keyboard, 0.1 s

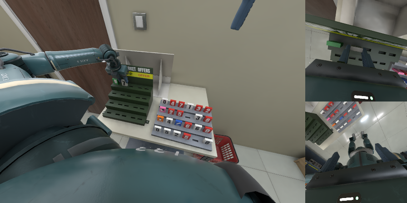R 158 21 126, 0 100 0, 80 0 -60, 110. L -187 386 542, 8 94 32, 97 0 -23, 35. Base. Head 37 47. Camera 560, 0 73 68, 100 0 0

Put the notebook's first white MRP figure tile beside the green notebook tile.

L> z15
